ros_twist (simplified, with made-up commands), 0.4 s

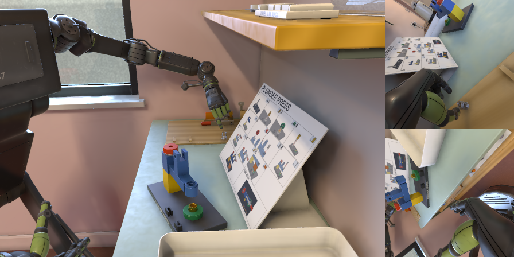R 402 -176 102, -37 91 17, 34 30 -89, 96, tips 15 -12 123, 21 106 124, 4 106 125, -13 107 122, -28 104 102. L 462 544 77, 30 9 -95, -45 89 -6, 21, tips 15 -22 124, 15 -72 126, 6 -44 75, -10 -40 66, -21 -39 60. Base. Camera 859 -511 504, -41 84 -37, 90 43 -3

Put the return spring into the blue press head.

right_twist: {linear: {x: 0.000, y: 0.000, z: 0.000}, angular: {x: 0.00, y: 0.00, z: 0.00}}
right_gripper: {position: 0.096}
right_thumb: {thumb_x: 0.000, thumb_y: 0.000, thumb_z: 0.000}
right_index: {index_x: 0.000, index_y: 0.000, index_z: 0.000}
right_middle: {middle_x: 0.000, middle_y: 0.000, middle_z: 0.000}
right_ring: {ring_x: 0.000, ring_y: 0.000, ring_z: 0.000}
right_little: {little_x: 0.000, little_y: 0.000, little_z: 0.000}
left_twist: {linear: {x: 0.003, y: 0.006, z: -0.011}, angular: {x: 0.00, y: 0.00, z: 0.00}}
left_gripper: {position: 0.022}
left_thumb: {thumb_x: 0.000, thumb_y: 0.000, thumb_z: 0.000}
left_index: {index_x: 0.000, index_y: 0.000, index_z: 0.000}
left_middle: {middle_x: 0.000, middle_y: 0.000, middle_z: 0.000}
left_ring: {ring_x: 0.000, ring_y: 0.000, ring_z: 0.000}
left_little: {little_x: 0.000, little_y: 0.000, little_z: 0.000}
cmd_vel: {linear: {x: 0.000, y: 0.000}, angular: {z: 0.000}}
